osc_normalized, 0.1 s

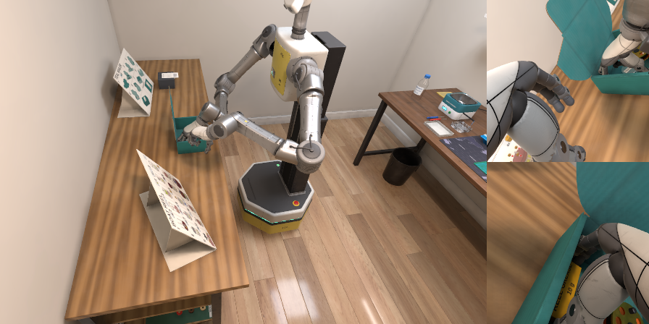R 594 69 24, 0 0 -100, 100 -1 0, 96, tips 10 -5 134, 25 110 135, 7 106 136, -11 44 71. L 568 283 192, 12 -12 -99, -69 70 -17, 58, tips 13 -14 134, 26 -88 135, 7 -87 135, -11 -43 71. Base. Camera 654 1252 1022, -21 -69 -69, -97 24 6

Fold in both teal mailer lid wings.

[0.003, 0.003, 0.048, 0.000, 0.000, 0.000, -0.85, 0.000, 0.000, 0.000, 0.000, -0.007, 0.001, 0.000, 0.000, 0.000, 0.000, 0.000, 0.000, 0.000, 0.000, 0.000, 0.000, 0.000, 0.000, -0.12, 0.000, 0.000, 0.000, 0.000, 0.000, 0.000, 0.000, 0.000, 0.000, 0.000, 0.000, 0.000, 0.000, 0.000, 0.000]
